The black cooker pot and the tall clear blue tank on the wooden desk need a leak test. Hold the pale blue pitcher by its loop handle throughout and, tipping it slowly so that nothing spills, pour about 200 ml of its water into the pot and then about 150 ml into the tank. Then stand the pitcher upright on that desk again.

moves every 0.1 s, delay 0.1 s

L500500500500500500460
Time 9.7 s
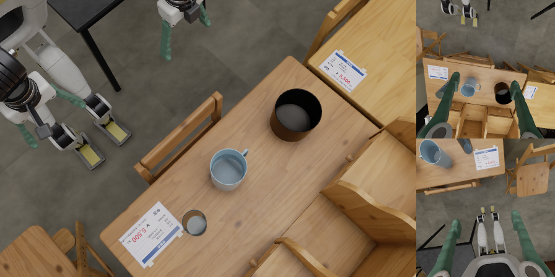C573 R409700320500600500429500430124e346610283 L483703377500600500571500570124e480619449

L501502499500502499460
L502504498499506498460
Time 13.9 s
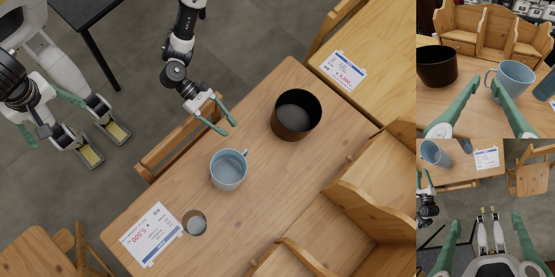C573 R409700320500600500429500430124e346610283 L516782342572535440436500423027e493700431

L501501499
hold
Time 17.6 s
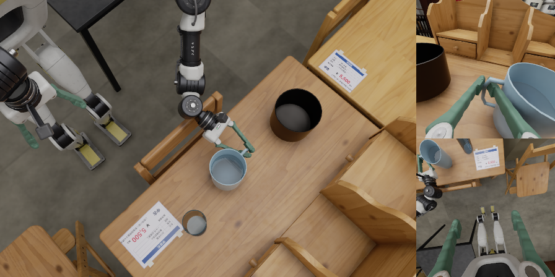C573 R409700320500600500429500430124e346610283 L533795325579533448444506418004e486716423

L493487494505500495500
L493484494504500495500
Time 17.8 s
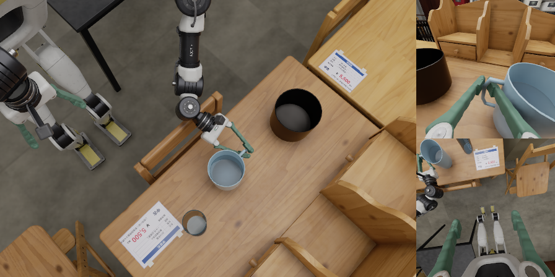C573 R409700320500600500429500430124e346610283 L532792323580532450444512418004e486715421

L494482494504501495500
L498478496503501496500
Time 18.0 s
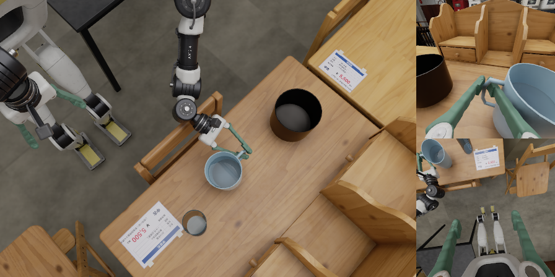C573 R409700320500600500429500430124e346610283 L531790322582530451445518419004e486714419

L503474498501502498500
L508474501500503500500
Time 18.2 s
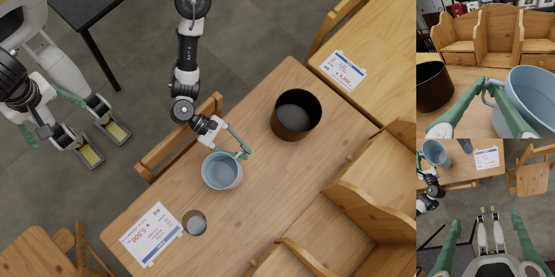C573 R409700319500600500429500430124e346610283 L530787321583529452445523420004e486712417

L510478504499503501500
L508484504
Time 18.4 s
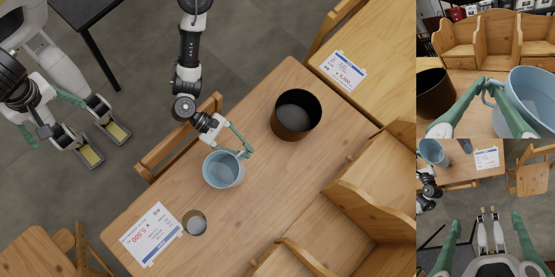C573 R409700319500600500429500430124e346610283 L532781321582528450444527422004e489708419

L506488502498501501500
L502493501
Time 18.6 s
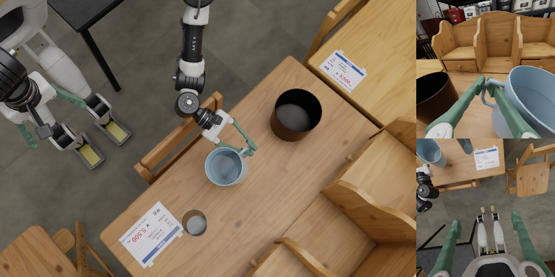C573 R409700320500600500429500430124e346610283 L534777322582528449443527423004e490705422

hold
hold
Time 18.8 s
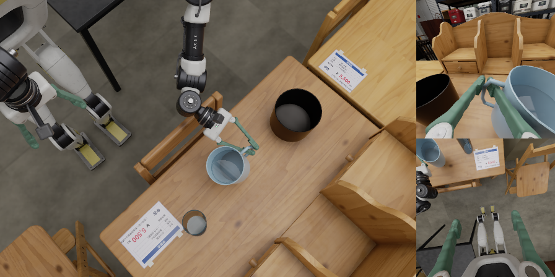C573 R409700319500600500429500430124e346610283 L535776322581527449442528423004e490705422

L498498500498500503500
hold
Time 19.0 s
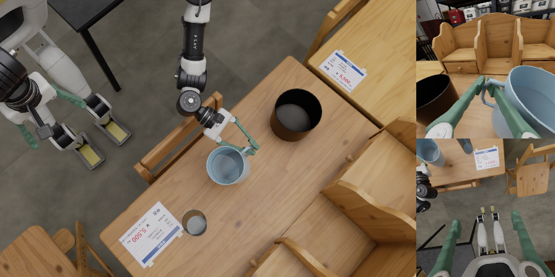C573 R409700319500600500429500430124e346610283 L535776322581527449442527423004e490705422

L499498501498500503500
L499498501498500503500
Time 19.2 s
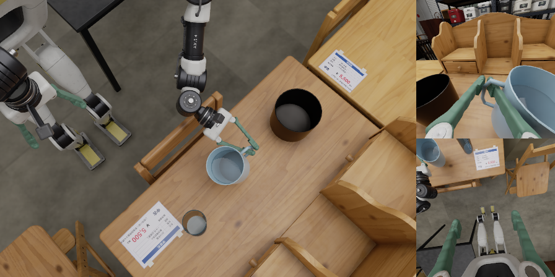C573 R409700320500600500429500430124e346610283 L535776322581528448442527423004e491705423

hold
hold
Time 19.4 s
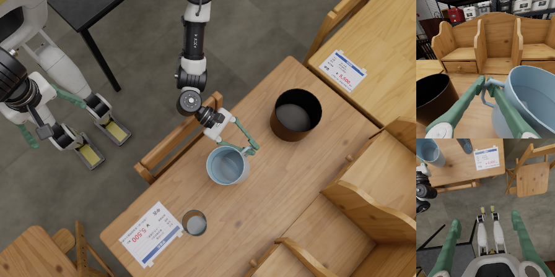C573 R409700319500600500429500430124e346610283 L535776322581528448442526423004e491705423

hold
L499498501498500503500
